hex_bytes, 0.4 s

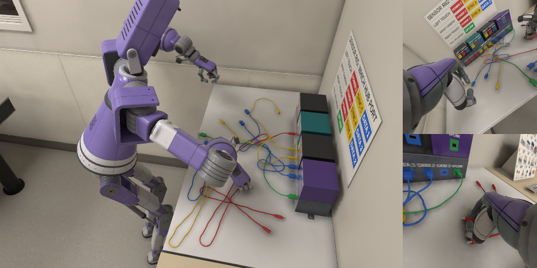R 160 1046 778, 28 95 16, 49 0 -87, 0, tips 18 35 105, 19 56 106, 7 43 72, -10 40 64. L 21 853 1256, 17 98 -7, -92 19 34, 7, tips 17 -31 106, 18 -63 108, 6 -43 74, -10 -40 66. Base. Camera 1041, -2 69 72, 100 3 0

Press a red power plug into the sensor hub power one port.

8028017FB800800800FFF7ED7A184C7EA85985C8018017C88008017CE800800800800800800ECA800800800800800800800800800800800800800800800
